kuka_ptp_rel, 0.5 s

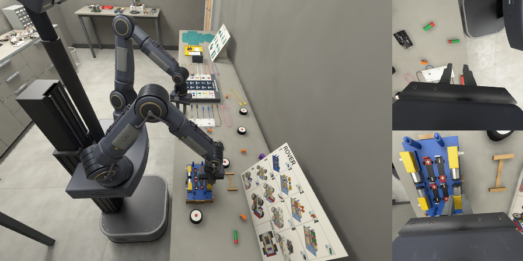R joints -27 48 -37 97 12 42 81, 495 -189 70, 0 3 -100, 100 0 0, 17. L joints -23 12 -14 118 -21 55 93, 364 194 192, 0 0 -100, -95 31 0, 26. Torso joints 523. Base. Camera 379 -607 853, 7 70 -71, 100 -5 4

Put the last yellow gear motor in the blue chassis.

R: PTP_REL {A1 -0.47, A2 1.57, A3 -0.46, A4 0.34, A5 -0.20, A6 -1.47, A7 0.68}
R: GRIP(0.0)
L: PTP_REL {A1 0.01, A2 0.05, A3 0.00, A4 -0.06, A5 0.02, A6 0.02, A7 -0.02}
